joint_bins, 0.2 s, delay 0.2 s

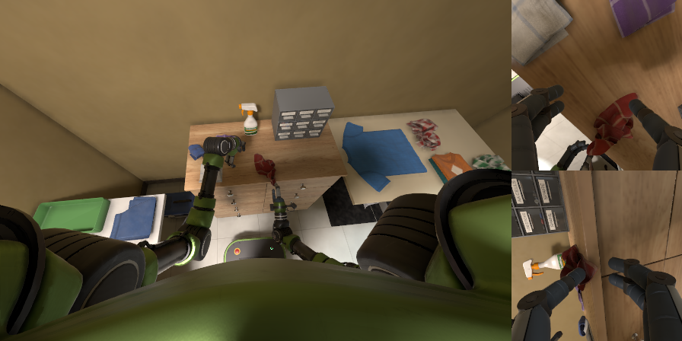R joints -40 -23 75 -140 -70 -33, 416 -138 160, 94 -1 -34, -34 0 -94, 29, tips 0 -23 145, 12 23 146, -12 23 147. L joints -15 6 103 19 -65 155, 563 50 268, 11 -9 -99, 77 -62 14, 84, tips 0 51 146, 12 -50 146, -12 -50 147. Torso joints 728. Base. Camera 95 -6 1015, 45 -4 -89, -8 -100 0

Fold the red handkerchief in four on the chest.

133 131 126 123 131 131 30 128 131 128 128 126 128 128 126 128 128 128 128 128 128 128 172 128 128 128 128 128 128 128 128 128 128 128 128 128
